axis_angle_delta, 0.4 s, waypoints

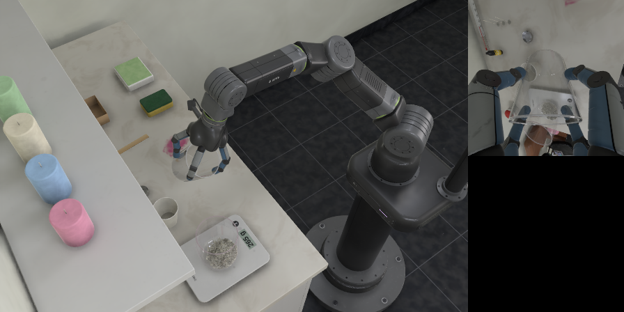R 605 -204 193, 34 -7 -94, -61 74 -28, 89, tips 0 -54 146, 51 0 146, 0 51 146, -52 -1 146. Camera 901 442 1193, -31 -49 -81, -83 56 -2

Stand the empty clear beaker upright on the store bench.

position: -3.7 -6.2 -3.7; rotation: 0.87 0.25 -0.43 30.1; gripper: 7.5; thumb: 0.0 1.9 -0.3; index: -2.8 0.0 -0.6; middle: 0.0 -2.8 -0.6; ring: 2.7 0.0 -0.6
